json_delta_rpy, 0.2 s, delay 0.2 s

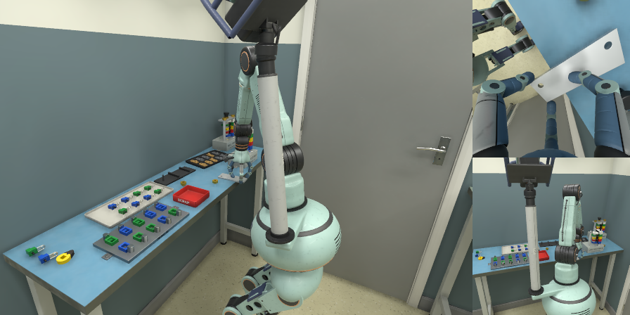R 230 -211 17, 0 0 -100, 49 -87 0, 63, tips 0 -39 146, 34 20 146, -34 20 147. Base. Camera -291 897 597, 41 -84 -36, -89 -45 3

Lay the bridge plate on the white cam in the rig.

{"arm": {"position": {"x": -3.9, "y": 1.2, "z": -0.1}, "rotation": {"roll": -0.1, "pitch": -0.1, "yaw": -1.7}, "grip": 0.43}}
